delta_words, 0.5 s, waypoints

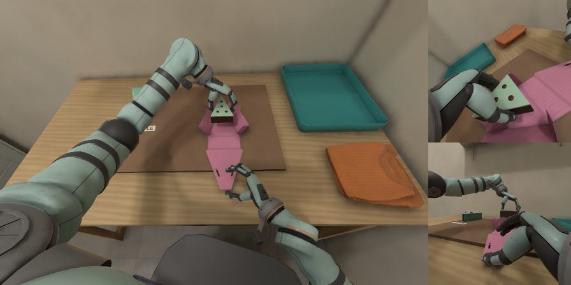R 22 474 190, -77 54 35, 9 -45 89, 50, tips 13 8 104, 18 70 105, 4 70 105. L 8 433 427, 1 97 -26, -100 0 -3, 47, tips 12 -8 104, 18 -69 105, 3 -65 106. Camera 526, -4 82 57, 100 5 0

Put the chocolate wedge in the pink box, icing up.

R up 1 open 1t500500500i500501500m500501500 L right 1 down 2 near 1 cw 1 close 15t501488499i500508499m500504499
